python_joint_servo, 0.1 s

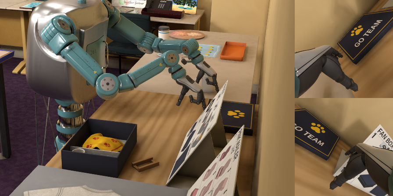R joints 56 10 -40 84 13 -88 43, 620 -110 119, -1 1 -100, 99 -11 -1, 72, tips 15 -12 123, 16 106 124, 6 43 74. L joints 52 31 -41 83 32 -69 28, 624 236 73, -1 0 -100, -100 7 0, 71, tips 15 12 123, 15 -104 124, 6 -43 75. Torso joints 283. Base. Camera 943 -1842 865, -27 89 -38, 95 30 2
right.servo_j([0.973, 0.183, -0.701, 1.458, 0.219, -1.531, 0.750])
right.gripper.move(0.072)
right.move_thumb(0.015, -0.012, 0.123)
right.move_index(0.016, 0.106, 0.124)
right.move_middle(0.006, 0.043, 0.074)
left.servo_j([0.903, 0.544, -0.710, 1.454, 0.560, -1.197, 0.484])
left.gripper.move(0.071)
left.move_thumb(0.015, 0.012, 0.123)
left.move_index(0.015, -0.104, 0.124)
left.move_middle(0.006, -0.043, 0.075)
torso.move(0.283)
base.move(0.000, 0.000, 0.000)

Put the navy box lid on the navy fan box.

right.servo_j([1.008, 0.070, -0.734, 1.235, 0.121, -1.428, 0.839])
right.gripper.move(0.071)
right.move_index(0.015, 0.106, 0.124)
left.servo_j([0.910, 0.518, -0.716, 1.427, 0.516, -1.198, 0.521])
left.move_thumb(0.016, 0.012, 0.123)
left.move_index(0.015, -0.106, 0.123)
